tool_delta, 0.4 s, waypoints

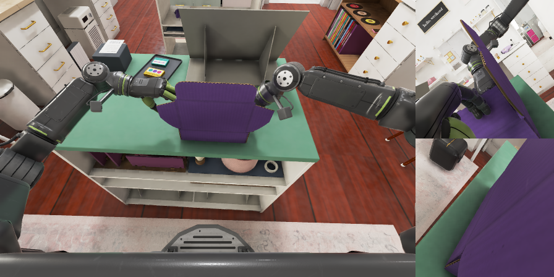R 109 478 376, 6 100 0, -100 6 7, 67, tips 15 6 124, 24 88 125, 6 89 125, -10 40 66, -22 39 60. L -104 406 393, 58 81 -4, -81 58 4, 50, tips 15 -14 125, 23 -77 125, 6 -80 125, -10 -40 66, -22 -39 59. Base. Head 0 55. Camera 1228, 0 82 57, 100 0 0

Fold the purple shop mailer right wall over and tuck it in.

R500497508502501500502t500500500i500499500m500502502r500500500l500500500 L503486522488501500502t500500500i500496501m500500501r500500500l500500500 B500499500 E502500
